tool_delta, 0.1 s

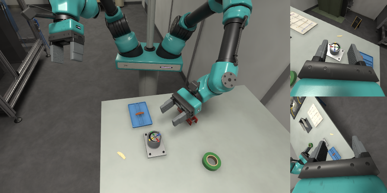R -236 266 425, 1 72 -69, -91 29 29, 71. L 95 436 342, -81 30 -51, -53 2 85, 57. Camera 1431, 1 71 70, 100 -2 0

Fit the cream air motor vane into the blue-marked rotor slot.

R486474549488492531475 L509494471500479500537
